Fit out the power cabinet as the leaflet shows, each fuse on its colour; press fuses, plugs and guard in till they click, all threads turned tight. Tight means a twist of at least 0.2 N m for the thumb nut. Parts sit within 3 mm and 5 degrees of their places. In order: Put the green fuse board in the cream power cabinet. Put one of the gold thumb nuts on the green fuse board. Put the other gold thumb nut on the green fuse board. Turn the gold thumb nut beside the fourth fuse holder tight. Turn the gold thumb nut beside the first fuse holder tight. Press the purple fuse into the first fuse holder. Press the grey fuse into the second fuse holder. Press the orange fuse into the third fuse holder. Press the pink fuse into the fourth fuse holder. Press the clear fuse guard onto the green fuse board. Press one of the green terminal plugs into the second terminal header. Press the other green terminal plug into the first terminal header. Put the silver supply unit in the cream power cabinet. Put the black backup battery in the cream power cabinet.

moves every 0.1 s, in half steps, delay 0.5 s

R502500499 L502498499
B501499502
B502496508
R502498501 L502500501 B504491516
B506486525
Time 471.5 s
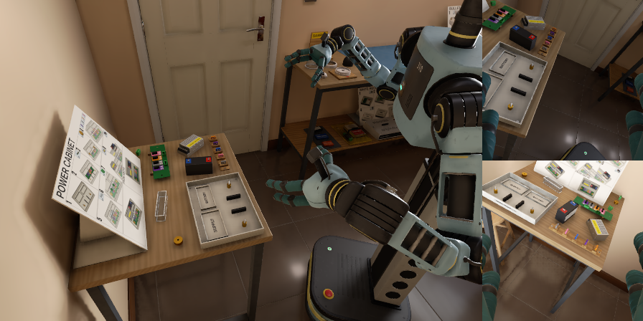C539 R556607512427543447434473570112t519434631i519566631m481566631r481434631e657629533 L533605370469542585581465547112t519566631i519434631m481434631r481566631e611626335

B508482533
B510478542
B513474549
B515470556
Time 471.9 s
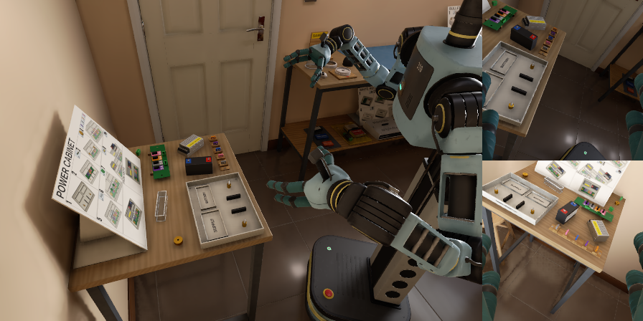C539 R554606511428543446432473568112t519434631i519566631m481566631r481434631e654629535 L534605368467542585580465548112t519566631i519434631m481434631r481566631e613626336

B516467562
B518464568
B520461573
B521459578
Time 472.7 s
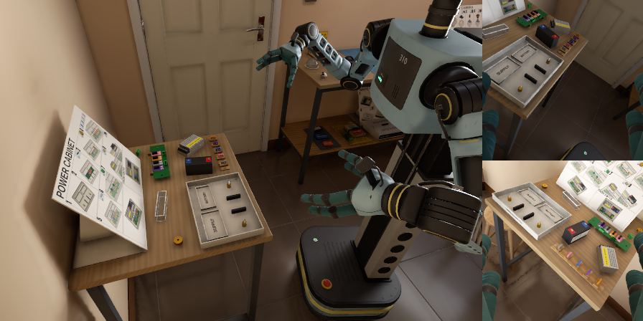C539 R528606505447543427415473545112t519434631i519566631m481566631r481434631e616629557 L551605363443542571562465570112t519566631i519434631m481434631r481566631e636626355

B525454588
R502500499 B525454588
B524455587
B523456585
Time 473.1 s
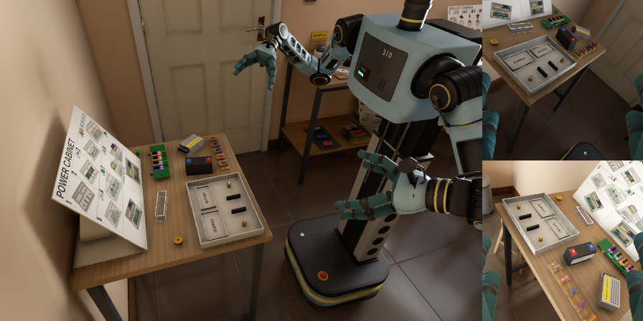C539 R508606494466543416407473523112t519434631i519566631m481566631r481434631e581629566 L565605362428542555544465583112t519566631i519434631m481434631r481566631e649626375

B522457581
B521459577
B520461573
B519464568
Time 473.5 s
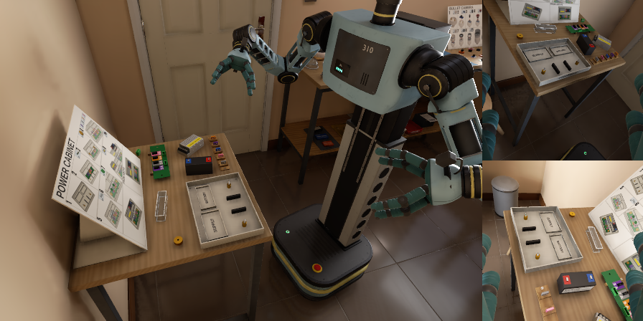C539 R491607478488543410404473499112t519434631i519566631m481566631r481434631e544629566 L579605364417542536522465591112t519566631i519434631m481434631r481566631e657626398

B517467562
B514471556
B512474549
B510478541
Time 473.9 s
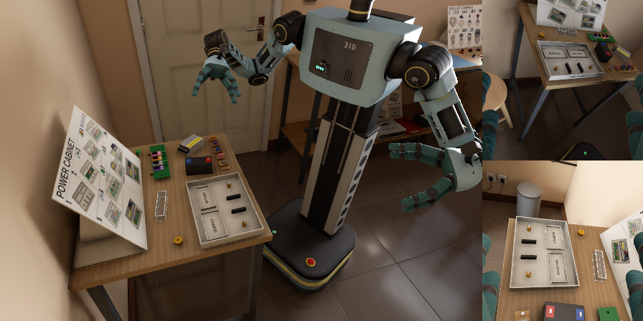C539 R480607461509543410406473478112t519434631i519566631m481566631r481434631e512629559 L591605370411542516501466594112t519566631i519434631m481434631r481566631e660626419

B509482533
B506487525
B504491516
B502496508
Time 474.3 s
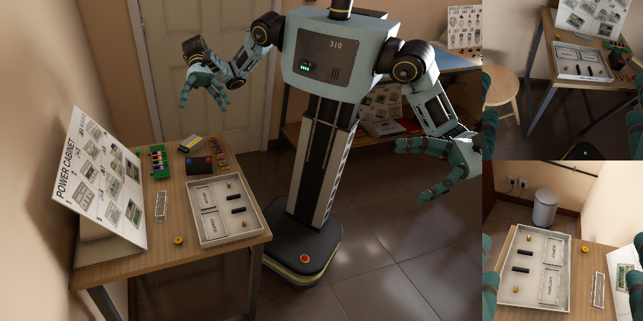C539 R474607447523543413411473463112t519434631i519566631m481566631r481434631e490629549 L598605375409542501485465593112t519566631i519434631m481434631r481566631e659626435

hold
hold
hold
hold
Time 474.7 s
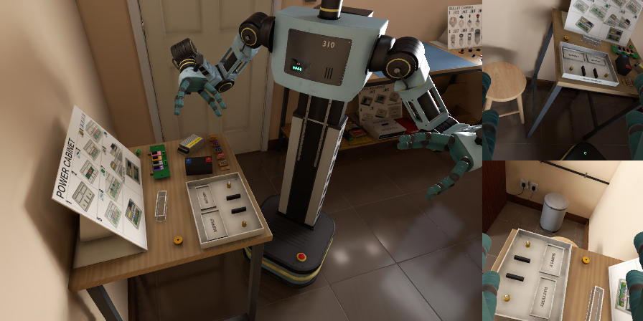C539 R472607440530543415414473456112t519434631i519566631m481566631r481434631e480629543 L601605377409542495478465591112t519566631i519434631m481434631r481566631e657626443

hold
hold
hold
R491500497494496521500t500502500i500498500m500498500r500502500
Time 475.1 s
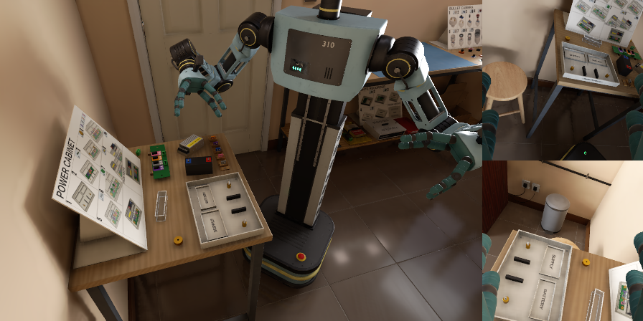C539 R472607440530543415414473456112t519434631i519566631m481566631r481434631e480629542 L602605378409542494478465591112t519566631i519434631m481434631r481566631e657626443

R481500491490492543500t500505502i500492503m500492503r500508503
R469502487485486567500t500501500i500499500m500499500r500501500
R462502486483484581500
R457504488484482591500
R456508493487480594500
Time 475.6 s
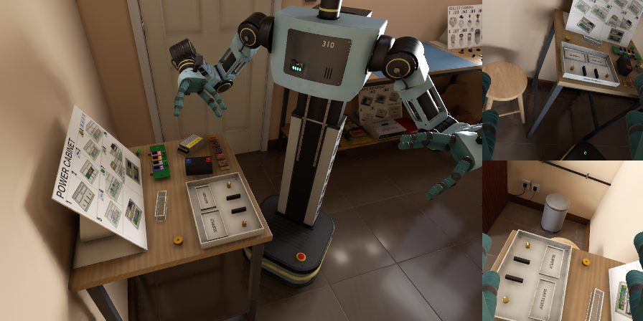C539 R472607440530543415414473456112t519434631i519566631m481566631r481434631e480629542 L602605378409542494478465591112t519566631i519434631m481434631r481566631e657626443

R457510496494478596500
R456514501496478597500
R457516503501478598500
R456518507504478597500
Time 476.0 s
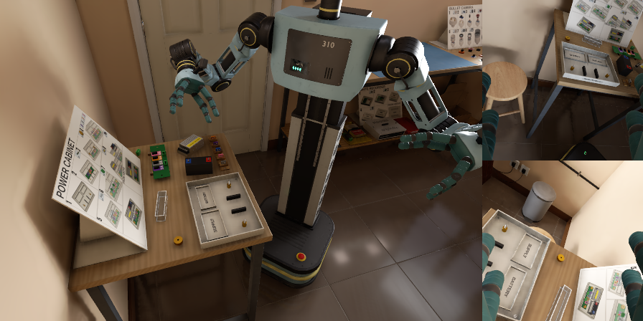C539 R466607437520545413436439454111t519436631i519563632m481563632r481437632e477627543 L602605377409542494478465591112t519566631i519434631m481434631r481566631e657626443

R457520511511476597500
R458520515515474596500
R459522517518474595500
R458526521522474594500
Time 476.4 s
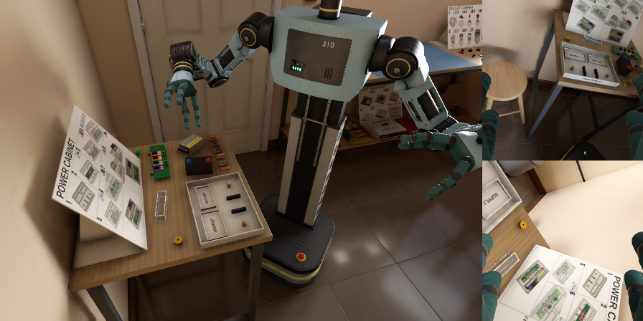C539 R458609436504547412486413452112t519436631i519564631m481564631r481436631e475623547 L602605377409542494478465591112t519566631i519434631m481434631r481566631e657626443

R459528523526474592500
R460530527530472591500
R461530529536472590500
R461532531539470586500
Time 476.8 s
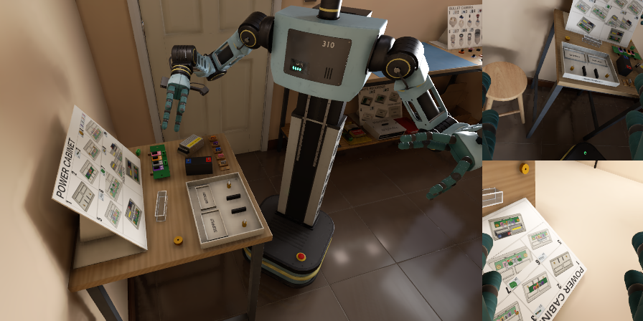C539 R450613437489550414543424450112t519436631i519564631m481564631r481436631e472618552 L602605378409542494478465591112t519566631i519434631m481434631r481566631e657626443

R463534530543470585500
R464536532546470582500
R466536533550468581500
R466536533553468578500
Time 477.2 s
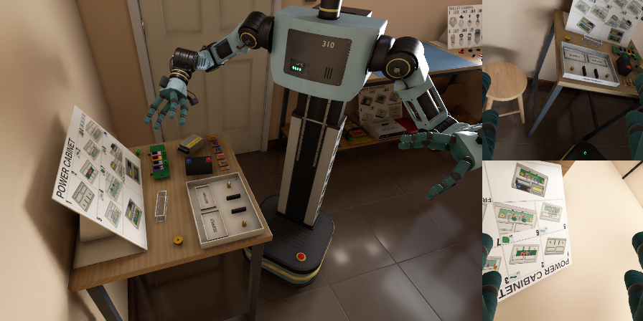C539 R443618441474552419582468453112t519436631i519564631m481564631r481436631e471611558 L602605378409542494478465591112t519566631i519434631m481434631r481566631e657626443

R467538535556468575500
R469540535559468572500
R471540534563466569500e480464498
R473540533566464566500e483474493
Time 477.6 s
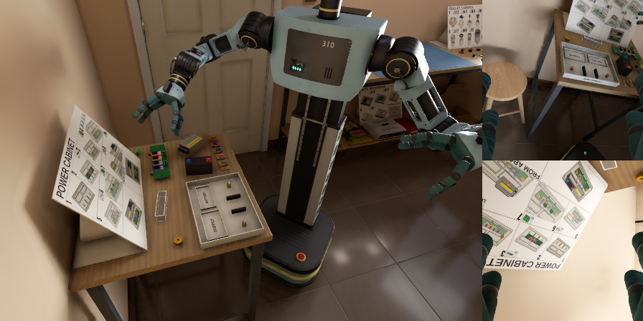C539 R436624446460555426592524468112t519436631i519564631m481564631r481436631e468603562 L602605378409542494478465591112t519566631i519434631m481434631r481566631e657626443

R474540533569464563500e484484490
R477544534572464559500e481484487
R478544532573464555500e478484482
R482546531576462552500e469470474
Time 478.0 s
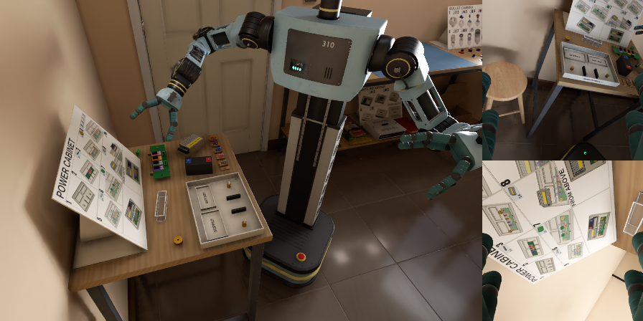C539 R430631452448557436573568502112t519436631i519564631m481564631r481436631e465595563 L602605378409542494478465591112t519566631i519434631m481434631r481566631e657626443

R485546527577462548500e462462464
R487548527580460545500e452444452
R491550524581460540500e437416423
R490550522582460536500e430384386
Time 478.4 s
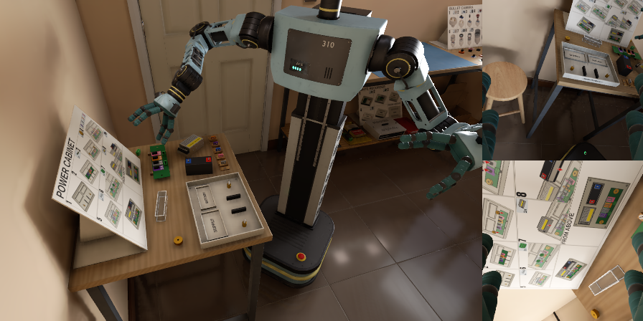C539 R425639457439559448538580546112t519436631i519564631m481564631r481436631e462592561 L602605378409542494478465591112t519566631i519434631m481434631r481566631e657626443

R495550518578464529500
R496548514568468523500
R502552512552476513500
R505556511536484508500e485474396
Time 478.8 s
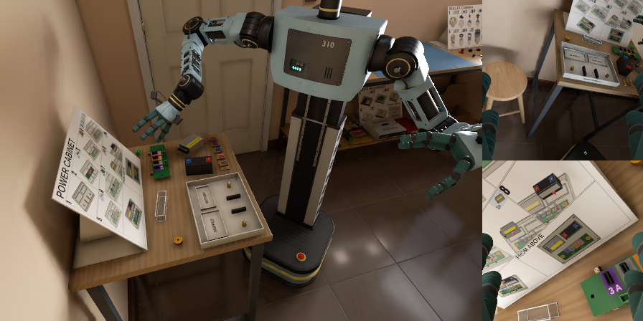C539 R422647462432562461502555584112t519436631i519564631m481564631r481436631e455584553 L602605378409542494478465591112t519566631i519434631m481434631r481566631e657626443

R507554508520492502500e492486404
R506548505e496492418
R503530503e499498450
Re501500475
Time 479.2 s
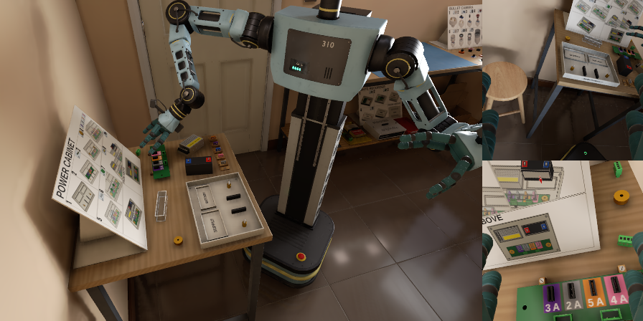C539 R420656465427563473475512596112t519436631i519564631m481564631r481436631e446567531 L602605377409542494478465591112t519566631i519434631m481434631r481566631e657626443

hold
hold
hold
hold
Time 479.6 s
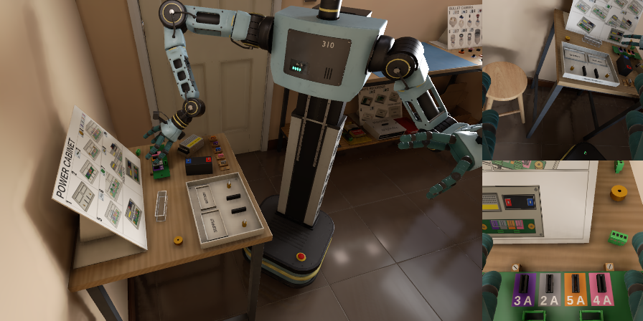C539 R421665466427564477470500595112t519436631i519564631m481564631r481436631e445566516 L602605378409542494478465591112t519566631i519434631m481434631r481566631e657626443

hold
hold
hold
hold
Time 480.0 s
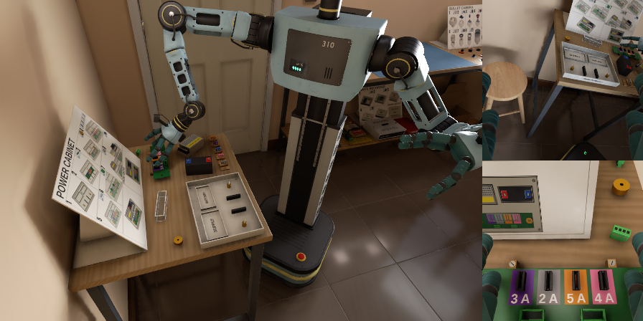C539 R421666466427564477470500595112t519436631i519564631m481564631r481436631e445566516 L602605378409542494478465591112t519566631i519434631m481434631r481566631e657626443

R501500504498498501500e501498491
R504506505e503492474
R506514505e511476426
R502514501e524466386
R498508501e525470398
R496500501501502502500e519482438
Re508494477
hold
